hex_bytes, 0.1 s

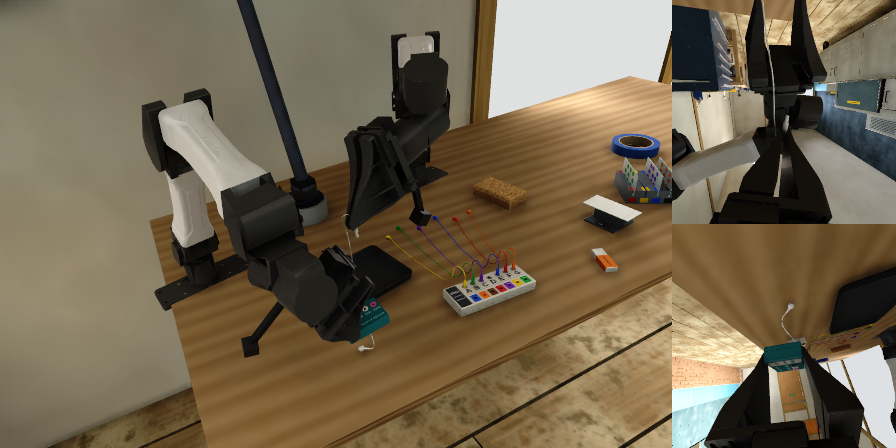R -37 507 505, 60 72 34, -45 -5 89, 44. L -9 337 527, -73 25 -64, 60 -22 -77, 5. Camera 603, -5 54 84, 99 10 0

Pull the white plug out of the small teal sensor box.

83F7F982981081A80C8AB8098047EE7E380F7FAFFF
